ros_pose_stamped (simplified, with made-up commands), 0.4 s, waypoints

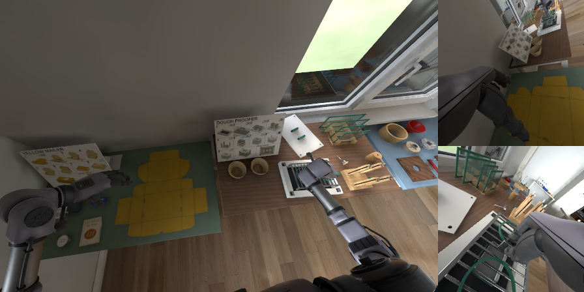R 286 -626 994, 0 -7 -100, -15 -99 7, 0, tips 15 39 124, 21 54 126, 5 53 125, -12 43 56, -28 40 51. L 435 339 1214, 0 0 -100, -50 87 0, 96, tips 15 12 123, 26 -105 124, 5 -106 125, -16 -106 122, -40 -102 103. Base. Head -17 63. Camera 220 -19 1802, 43 -13 -89, -30 -95 0
right_pose: {position: {x: 0.2861, y: -0.6262, z: 0.9943}, orientation: {x: 0.996, y: -0.077, z: 0.001, w: 0.037}}
right_gripper: {position: 0.0000}
right_thumb: {thumb_x: 0.0147, thumb_y: 0.0394, thumb_z: 0.1235}
right_index: {index_x: 0.0210, index_y: 0.0537, index_z: 0.1260}
right_middle: {middle_x: 0.0050, middle_y: 0.0532, middle_z: 0.1247}
right_ring: {ring_x: -0.0118, ring_y: 0.0429, ring_z: 0.0560}
right_little: {little_x: -0.0276, little_y: 0.0397, little_z: 0.0512}
left_pose: {position: {x: 0.4354, y: 0.3395, z: 1.2141}, orientation: {x: -0.258, y: 0.966, z: 0.000, w: 0.001}}
left_gripper: {position: 0.0960}
left_thumb: {thumb_x: 0.0150, thumb_y: 0.0120, thumb_z: 0.1231}
left_index: {index_x: 0.0259, index_y: -0.1055, index_z: 0.1244}
left_middle: {middle_x: 0.0050, middle_y: -0.1062, middle_z: 0.1253}
left_ring: {ring_x: -0.0161, ring_y: -0.1063, ring_z: 0.1217}
left_little: {little_x: -0.0397, little_y: -0.1020, little_z: 0.1032}
base: {forward: 0.0000, left: 0.0000, turn_left: 0.000}
head: {pan: -0.301, tilt: 1.100}

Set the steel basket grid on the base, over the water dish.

right_pose: {position: {x: 0.2856, y: -0.6272, z: 0.9873}, orientation: {x: 0.996, y: -0.081, z: -0.004, w: 0.041}}
right_thumb: {thumb_x: 0.0230, thumb_y: 0.0804, thumb_z: 0.0976}
right_index: {index_x: 0.0190, index_y: 0.0268, index_z: 0.1118}
right_middle: {middle_x: 0.0050, middle_y: 0.0334, middle_z: 0.1113}
right_ring: {ring_x: -0.0117, ring_y: 0.0430, ring_z: 0.0560}
right_little: {little_x: -0.0274, little_y: 0.0398, little_z: 0.0511}
left_pose: {position: {x: 0.4352, y: 0.3391, z: 1.2140}, orientation: {x: -0.258, y: 0.966, z: -0.001, w: 0.000}}
left_thumb: {thumb_x: 0.0150, thumb_y: 0.0119, thumb_z: 0.1231}
left_index: {index_x: 0.0259, index_y: -0.1054, index_z: 0.1244}
base: {forward: 0.0000, left: 0.0001, turn_left: 0.000}
head: {pan: -0.298, tilt: 1.100}
